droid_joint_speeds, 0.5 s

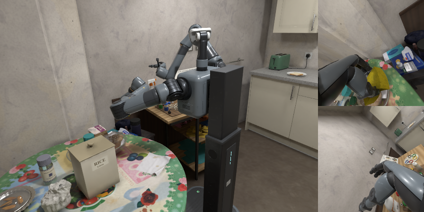R joints 147 34 -136 129 63 -97 -120, 579 -111 462, 100 -5 -1, -5 -100 0, 85, tips 16 -5 124, 28 97 125, 6 97 125, -17 98 121. L joints 43 63 -50 127 35 -101 87, 542 224 206, -5 12 -99, -89 -46 -1, 31, tips 17 -16 124, 25 -63 125, 6 -62 125, -14 -61 122. Torso joints 684. Base. Camera -652 964 762, 70 -61 -37, -68 -74 -5

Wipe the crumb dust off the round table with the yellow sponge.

[0.00, 0.01, -0.01, 0.01, -0.01, 0.01, 0.00, 0.11, 0.000, 0.000, 0.000, 0.000, 0.000, 0.000, 0.000, 0.000, 0.000, 0.000, 0.000, 0.000, 0.01, -0.02, -0.01, -0.02, 0.00, -0.01, 0.00, 0.84, 0.000, 0.000, 0.000, 0.000, 0.000, 0.000, 0.000, 0.000, 0.000, 0.000, 0.000, 0.000, 0.000, 0.000, 0.000, 0.180]
